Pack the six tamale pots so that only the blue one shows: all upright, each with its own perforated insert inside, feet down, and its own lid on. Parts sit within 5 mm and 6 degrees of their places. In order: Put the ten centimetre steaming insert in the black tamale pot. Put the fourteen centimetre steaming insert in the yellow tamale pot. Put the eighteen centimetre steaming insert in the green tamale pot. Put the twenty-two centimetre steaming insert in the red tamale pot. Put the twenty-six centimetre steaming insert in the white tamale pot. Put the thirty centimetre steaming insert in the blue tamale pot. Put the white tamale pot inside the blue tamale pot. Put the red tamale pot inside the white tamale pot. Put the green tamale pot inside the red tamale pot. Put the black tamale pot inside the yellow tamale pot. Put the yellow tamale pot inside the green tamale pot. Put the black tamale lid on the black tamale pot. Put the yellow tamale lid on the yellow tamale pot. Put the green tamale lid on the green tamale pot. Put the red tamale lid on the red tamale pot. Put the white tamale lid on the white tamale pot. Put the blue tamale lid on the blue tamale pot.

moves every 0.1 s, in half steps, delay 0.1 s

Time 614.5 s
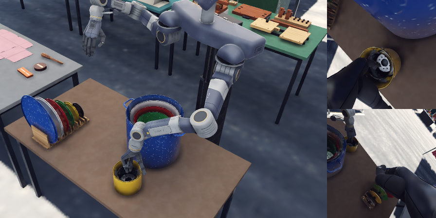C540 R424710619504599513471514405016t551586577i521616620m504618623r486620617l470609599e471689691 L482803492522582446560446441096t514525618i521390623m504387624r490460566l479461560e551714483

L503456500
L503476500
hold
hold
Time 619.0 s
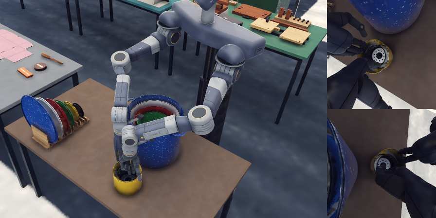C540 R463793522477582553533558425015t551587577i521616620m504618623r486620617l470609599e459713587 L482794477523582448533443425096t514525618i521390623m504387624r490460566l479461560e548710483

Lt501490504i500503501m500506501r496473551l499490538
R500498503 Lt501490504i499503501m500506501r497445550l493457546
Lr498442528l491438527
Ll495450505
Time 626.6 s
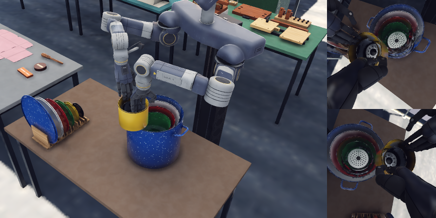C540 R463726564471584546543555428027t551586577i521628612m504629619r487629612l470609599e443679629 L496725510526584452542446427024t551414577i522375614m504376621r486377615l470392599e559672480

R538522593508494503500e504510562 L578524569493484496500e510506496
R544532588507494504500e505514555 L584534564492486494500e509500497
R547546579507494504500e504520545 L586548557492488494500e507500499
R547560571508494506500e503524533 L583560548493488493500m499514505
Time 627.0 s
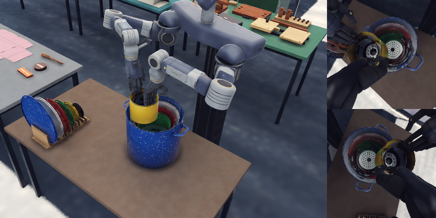C540 R473731580468584544548554431027t551586577i521628612m504629618r487629612l470609599e443682643 L510731528530584455548446431024t551414577i522375614m504375621r486377615l470392599e561674478

R539572559508494506500e501530524 L574572535493490493500
R530580546e500534514 L563582523493492496500
R517590536508500503500e500536508 L546594509493494496500
R506600527 L534604498
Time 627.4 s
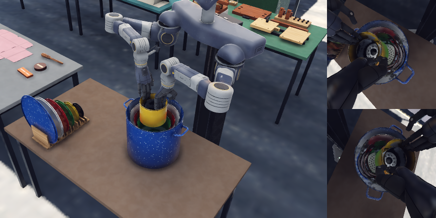C540 R482747589466584543551555434027t551587577i521628612m504629618r487629612l470609599e443689647 L522747538532584456551446433024t551414577i522375614m504375621r486377615l470392599e559677478

R497606520507500504500 L523608492
R494610517 L519612488492496494500e479556504
R492604515e503546500 L516606485m498514505e484550504
R492594515e504538499 L516596485e487548504
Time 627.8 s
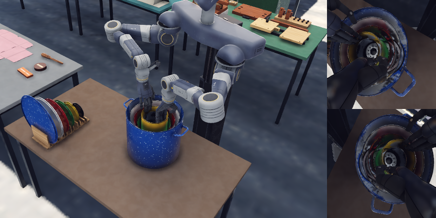C540 R484770590466583543551555434027t551587577i521628612m504629618r487629612l470609599e443700647 L523770540533584456551445434023t550414577i522375615m504375621r486377615l470392599e555689478

R491576517 L515578486e490538504
R491558517 L515560486
R490532515 L515536484m499514505
R490512515
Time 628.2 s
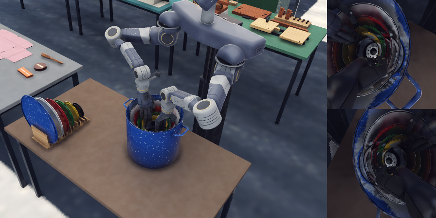C540 R484784590466583543551555434027t551587577i521628612m504629619r487629612l470609599e445709646 L523784540533584456551445434023t550414577i522376615m504376621r486377615l470392599e552699479

L513504485493498496500
hold
L513504485
R488508514 L512508483m500514505
R487514512 L511514482
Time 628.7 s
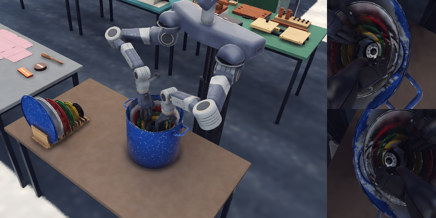C540 R484785590466584543551555434027t551587577i521628612m504629619r487629612l470609599e445709646 L523785540533584457551446433023t551414577i522376615m504376621r486377615l470392599e552700479

R487516512 L512516483
R488514514 L513516485
R490514515 L513516485m499514505
R490514515 L513516485
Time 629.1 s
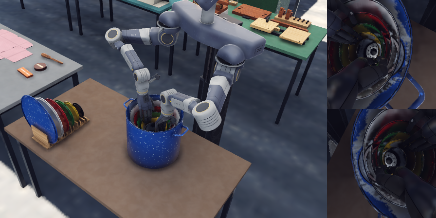C540 R484787589466584543552555434027t551586577i521628612m504629619r487629612l470609599e445711646 L523787540533584457551446433023t551414577i522376615m504376621r486377615l470392599e552701479

R487510515
R488508517t498499499 Lt500500499m498514504
R488508517505500506500t499498500 L515508484t499501498m498514504
Rt501497500 Lt500502499
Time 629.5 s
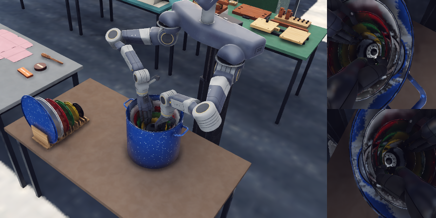C540 R484789589467584543552554434026t550587576i521627613m504628619r487628612l470609599e445712646 L523788540533584457551446433021t550413576i522377616m504377622r486378616l470392599e552702479

Rt501497500 Lt501503500m499514504
R490506515t501499500l502501499 L512506486t501501500m500502501l502498499
R504498496504500504500t500501500i500493504m500495503r500496503 L497500508494498497500t500500499i501505503m500501501r500506503
R523490475501500501500t500501500l502502499 L478490532499500499500m500501501l503499499
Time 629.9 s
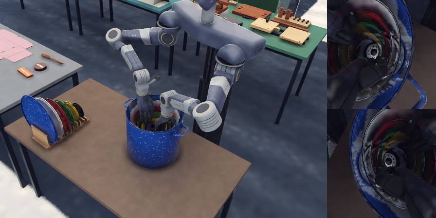C540 R484789589467584542552554433027t549585575i521627613m504627619r487627613l470609599e445712646 L523789540532584457552446433022t549415574i522378616m504378622r486379616l470391599e552702480

R525474474500500500500l502502499 L478474532500500500500t499499500e466494516
R512458489500500500500 L491458517l503499500e483476505
R503440497l503500500 L501442504e499464496
R503428500t501500500l502502499 L504428502500500500500l503500500e506460495
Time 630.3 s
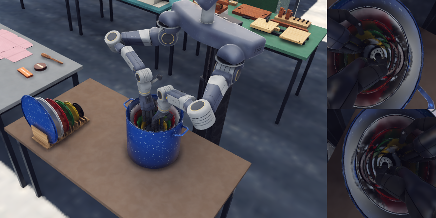C540 R487784585467585542552553433020t549586575i521620617m504623622r487624615l470609599e445712641 L519783544532584457552446433018t549414574i523383619m504379623r486385619l470390598e547701482

R504422502l502502499 L504422502t501500501l502499499e509456492
R501424501t500501500e496480498 L503424500e507458496
R500438500t500501500e493466498 L503438500e507464499
R501456501 L501456501
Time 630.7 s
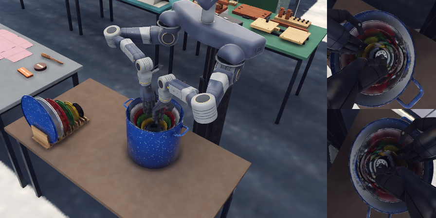C540 R487767585467585542552553433020t549586575i521620617m504623622r487624615l470610598e443705641 L519767545532585458552447433018t549414575i523383619m504379623r486385619l470391599e549692480

R503476500t500500501 L500476500
R503492500 Lt501499500
L503500500t500499500
Rl502501500 Lt500499500
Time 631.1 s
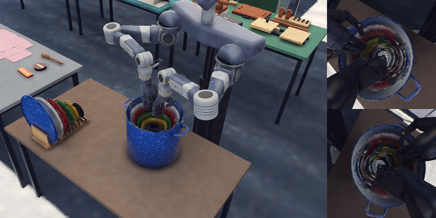C540 R487761585467585542552553433020t549587576i521620617m504623622r487624615l470610598e442701640 L519761544532585458552447433018t550414575i523383619m504379623r486385619l470391599e549689480

Rt500501500 Lt500500501
Rt501500500l502501500
Rl503500500
R503500500 Lt501500500
